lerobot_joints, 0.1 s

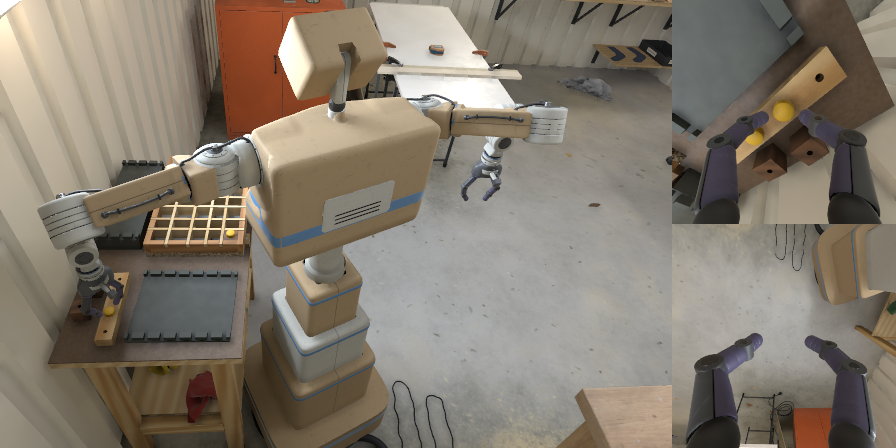R joints 73 145 -101 129 -65 -1 6, -31 -547 192, 0 0 -100, 41 91 0, 49, tips 0 -33 146, 0 33 147. L joints 86 98 -130 96 -46 -4 22, 144 597 59, 1 0 -100, -44 90 0, 35, tips 0 26 146, 0 -26 147. Torso joints 627. Base. Camera -762 484 1137, 60 -40 -69, -49 -87 8
{"right_j1.pos": 72.8, "right_j2.pos": 145.4, "right_j3.pos": -100.9, "right_j4.pos": 128.9, "right_j5.pos": -64.6, "right_j6.pos": -1.4, "right_j7.pos": 6.1, "right_grip.pos": 39, "right_thumb_x.pos": 0.0, "right_thumb_y.pos": -33.4, "right_thumb_z.pos": 146.1, "right_index_x.pos": 0.0, "right_index_y.pos": 32.6, "right_index_z.pos": 146.6, "left_j1.pos": 86.4, "left_j2.pos": 97.9, "left_j3.pos": -130.1, "left_j4.pos": 96.0, "left_j5.pos": -46.0, "left_j6.pos": -3.9, "left_j7.pos": 22.4, "left_grip.pos": 28, "left_thumb_x.pos": 0.0, "left_thumb_y.pos": 26.0, "left_thumb_z.pos": 146.0, "left_index_x.pos": 0.0, "left_index_y.pos": -25.7, "left_index_z.pos": 146.5, "t1.pos": 627.0, "forward.pos": 0.0, "left.pos": 0.0, "turn_left.pos": 0.0}

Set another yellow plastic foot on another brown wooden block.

{"right_j1.pos": 72.9, "right_j2.pos": 145.3, "right_j3.pos": -101.1, "right_j4.pos": 128.8, "right_j5.pos": -64.6, "right_j6.pos": -1.6, "right_j7.pos": 6.0, "right_grip.pos": 39, "right_thumb_x.pos": 0.0, "right_thumb_y.pos": -33.4, "right_thumb_z.pos": 146.1, "right_index_x.pos": 0.0, "right_index_y.pos": 33.7, "right_index_z.pos": 146.4, "left_j1.pos": 83.5, "left_j2.pos": 95.3, "left_j3.pos": -132.0, "left_j4.pos": 94.6, "left_j5.pos": -41.0, "left_j6.pos": -3.0, "left_j7.pos": 23.7, "left_grip.pos": 21, "left_thumb_x.pos": 0.0, "left_thumb_y.pos": 21.1, "left_thumb_z.pos": 146.0, "left_index_x.pos": 0.0, "left_index_y.pos": -20.8, "left_index_z.pos": 146.5, "t1.pos": 628.0, "forward.pos": 0.0, "left.pos": 0.0, "turn_left.pos": 0.0}
